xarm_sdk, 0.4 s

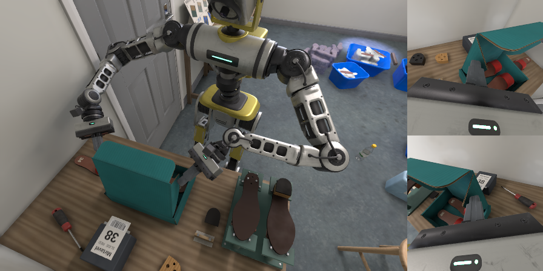R 529 -240 224, 60 66 -44, 74 -67 0, 0. L 476 55 222, 79 -42 -44, -47 -88 0, 0. Base. Camera 672 232 780, -55 -29 -79, -48 88 1
right.set_servo_cartesian([529.1, -239.6, 223.9, 179.4, -63.9, 48.4])
right.set_gripper_position(0)
left.set_servo_cartesian([475.9, 54.9, 221.9, 179.8, -63.8, -27.7])
left.set_gripper_position(0)
base.move(0.0, 0.0, 0.0)

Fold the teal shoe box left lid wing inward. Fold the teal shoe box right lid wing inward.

right.set_servo_cartesian([490.5, -244.0, 193.4, 179.5, -59.2, 54.6])
left.set_servo_cartesian([437.6, 47.5, 191.4, 179.6, -59.4, -33.5])
